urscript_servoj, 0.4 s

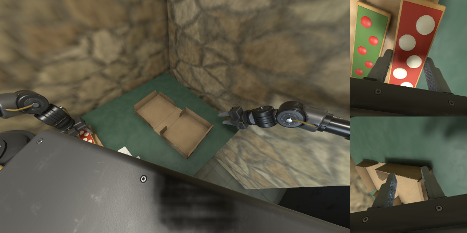R joints 79 43 -107 107 -28 -9 -11, 535 -136 115, 27 58 -77, -32 -69 -64, 44. L joints 83 100 -116 115 -59 -12 -22, 225 590 69, 0 0 -100, 84 -55 0, 55. Torso joints 779. Base. Head 17 57. Camera 117 22 682, 52 16 -84, 29 -96 0
servoj([1.3864, 0.7536, -1.8712, 1.8709, -0.4878, -0.1644, -0.1986]) # right
rq_move(153) # right
servoj([1.4556, 1.7497, -2.0248, 2.0019, -1.0340, -0.2059, -0.3875]) # left
rq_move(127) # left
set_torso([0.779])
set_base([0.000, 0.000, 0.0000])
set_head([0.2983, 0.9960])

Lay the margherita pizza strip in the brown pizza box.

servoj([1.4591, 1.5862, -1.8802, 2.2478, -1.2319, -0.2534, 0.0637]) # left
rq_move(141) # left
set_head([0.2964, 0.9957])
